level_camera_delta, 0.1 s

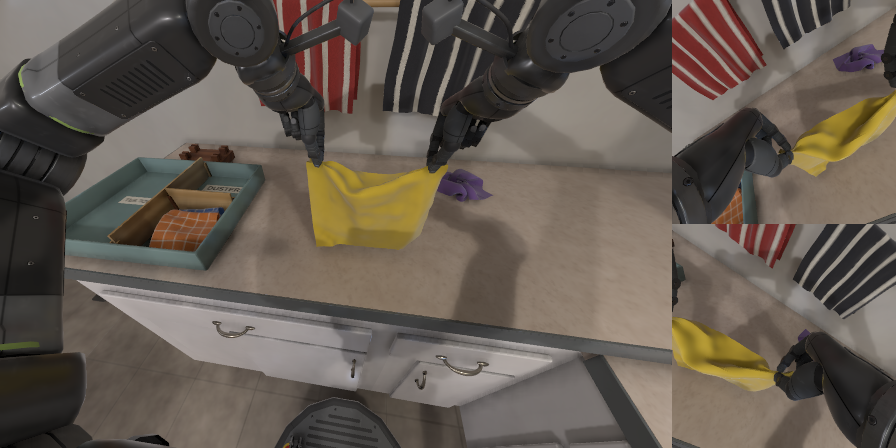R 163 187 335, -14 99 1, 14 1 99, 0, tips 18 41 122, 19 56 124, 7 45 63, -10 43 56, -22 42 51. L -32 187 362, 13 99 -3, -15 -1 -99, 0, tips 15 -39 123, 17 -52 124, 7 -45 63, -10 -43 56, -22 -42 51. Base. Head 8 42. Camera 430, 0 69 72, 100 0 0

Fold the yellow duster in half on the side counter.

R500500500t499514494i501485493m500500501r499500499l501500501 L500500500t502483493i503516493m500500500r500500500l500500500 B500500500
